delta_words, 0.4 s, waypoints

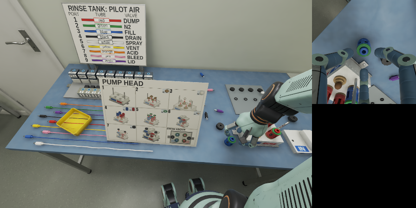R 343 527 228, 0 100 1, -29 -1 96, 45, tips 0 -30 146, 27 15 147, -26 15 146. Base. Head -10 53. Camera 610, 0 80 60, 100 0 0

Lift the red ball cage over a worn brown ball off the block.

R right 40 up 71 away 15 cw 13 open 1t500500500i500500500m499500500 B500500500
